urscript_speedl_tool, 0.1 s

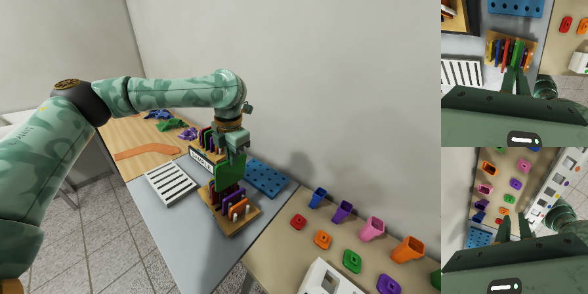R 411 250 129, 1 100 0, -16 0 -99, 18. L 34 290 349, 11 99 8, 56 0 -83, 8. Base. Head 21 35. Camera 534, 0 57 82, 100 0 0

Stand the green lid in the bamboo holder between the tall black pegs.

speedl(in_tool([0.000, 0.000, 0.000, 0.00, 0.00, 0.00]), a=5) # right
rq_move(214) # right
speedl(in_tool([-0.004, -0.015, 0.056, -0.12, 0.02, -0.02]), a=5) # left
rq_move(255) # left
set_base([0.000, 0.000, 0.00])
set_head([0.00, 0.00])
